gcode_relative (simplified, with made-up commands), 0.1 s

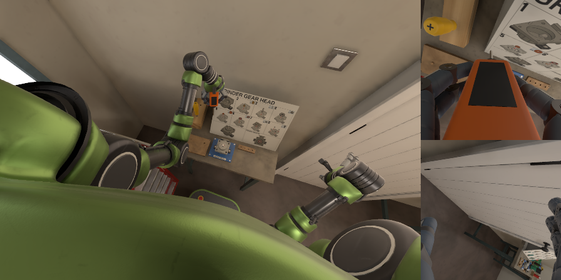R 436 -432 242, 66 -39 -64, 55 -33 77, 126, tips 0 -75 146, 12 74 147, -12 74 147. L 564 176 273, 0 0 -100, 34 -94 0, 35, tips 0 27 143, 12 -26 145, -12 -25 146. Base. Head 20 66. Camera 90 20 918, 38 14 -91, 34 -94 0

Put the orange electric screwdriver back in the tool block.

T2 G91 G1 X13.5 Y18.1 Z-1.6 A0.0 B0.0 C0.0 S20.4
